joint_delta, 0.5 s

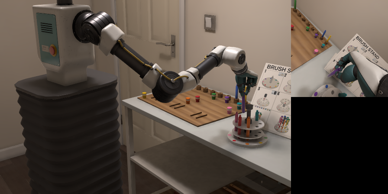R joints 23 44 86 47 -66 -6, 547 -488 172, 10 1 -99, 99 5 10, 4, tips 14 36 124, 24 56 126, 6 55 125, -10 43 56, -22 42 51. Torso joints 402. Base. Camera -850 -1287 691, 67 67 -32, 70 -71 -3

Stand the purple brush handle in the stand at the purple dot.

R464620470787502261496t503510497i498494498m501497498r500500500l500500500 B500500500
